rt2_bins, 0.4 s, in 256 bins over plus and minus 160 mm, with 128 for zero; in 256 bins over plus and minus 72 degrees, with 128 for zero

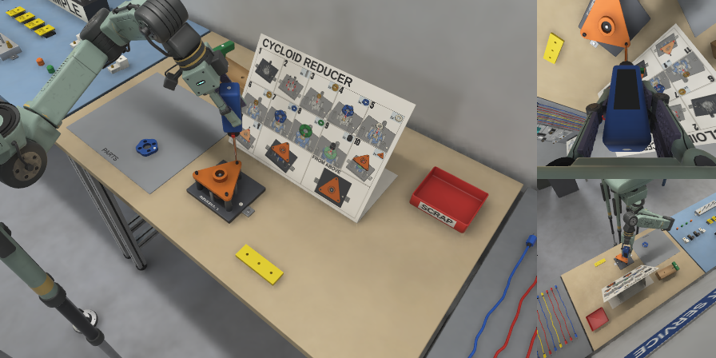R 595 -345 233, 30 -31 -90, 73 68 1, 41. Base. Camera 131 -858 831, 47 43 -77, 65 -76 -2

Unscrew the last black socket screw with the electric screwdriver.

0 129 127 126 128 128 128 187 128 128 128
